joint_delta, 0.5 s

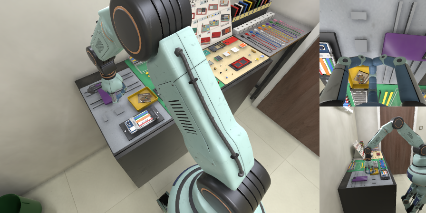R joints -8 34 94 -1 47 36, 523 73 53, -1 0 -100, 88 -47 -1, 0, tips 0 -8 133, 7 3 134, -6 4 134. Torso joints 304. Camera 29 169 643, 47 -33 -82, -57 -82 0

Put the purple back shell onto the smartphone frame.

R507572348504580837501t500503498i495497497m505497497
